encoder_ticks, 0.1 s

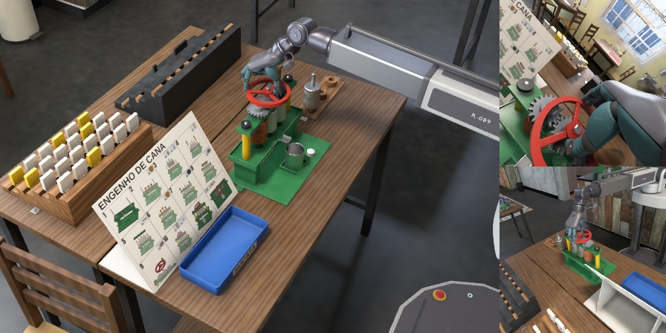R joints 5 94 237 13 -59 -22, 867 -18 272, 0 0 -100, 97 23 0, 71, tips 15 3 122, 24 90 123, 6 90 123, -8 30 73, -17 31 64. Torso joints 707. Base. Camera 215 1208 1324, 35 -62 -70, -87 -49 0
2103,3113,237,2195,1380,1803,71,15,3,122,24,90,123,6,90,123,-8,30,73,-17,31,64,707,0,0,2048

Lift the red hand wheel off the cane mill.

2103,3112,237,2195,1380,1803,57,18,40,116,22,69,123,6,72,120,-8,29,69,-16,30,60,707,0,0,2048
